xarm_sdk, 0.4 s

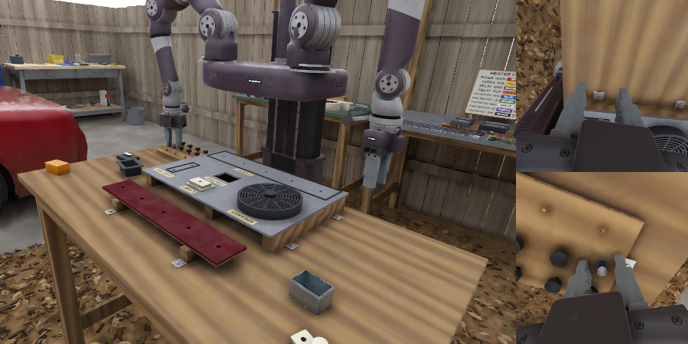R 107 -404 34, 0 0 -100, 51 -86 0, 32. L 102 430 134, 0 0 -100, 100 -6 0, 38. Base. Camera 834 717 413, -70 -63 -35, -68 73 5
right.set_servo_cartesian([106.7, -403.7, 34.4, -179.9, -0.2, 30.5])
right.set_gripper_position(287)
left.set_servo_cartesian([102.2, 430.5, 133.7, 179.9, -0.2, 86.5])
left.set_gripper_position(347)
base.move(0.0, 0.0, 0.0)

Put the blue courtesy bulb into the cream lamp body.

right.set_servo_cartesian([106.3, -403.6, 32.7, -179.9, -0.2, 30.0])
right.set_gripper_position(0)
left.set_servo_cartesian([102.0, 430.5, 133.7, 180.0, -0.2, 86.5])
base.move(-0.2, 0.2, 0.0)
